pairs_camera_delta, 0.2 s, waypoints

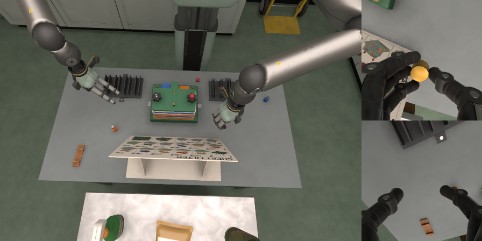R -368 -126 849, -3 37 93, 94 34 -11, 51, tips 0 -35 145, 23 102 129, 0 33 147, -23 102 130. L 181 2 814, -3 38 92, 95 -28 15, 21, tips 0 17 144, 23 -11 145, 0 -21 147, -23 -9 145. Base. Camera 906, 3 -37 -93

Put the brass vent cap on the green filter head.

R: position x=+0 y=+0 z=+0 grip=-1 index index_x=+0 index_y=+0 index_z=+0 middle middle_x=+0 middle_y=+0 middle_z=+0 ring ring_x=+0 ring_y=+2 ring_z=-1 | L: position x=-45 y=-38 z=-9 rotation rx=+0.8 ry=-2.6 rz=-5.4 grip=-15 thumb thumb_x=+0 thumb_y=-8 thumb_z=-3 index index_x=+0 index_y=+0 index_z=+0 middle middle_x=+0 middle_y=+13 middle_z=-4 ring ring_x=+0 ring_y=+0 ring_z=+0 | base forward=+0 left=+0 turn_left=+0.0
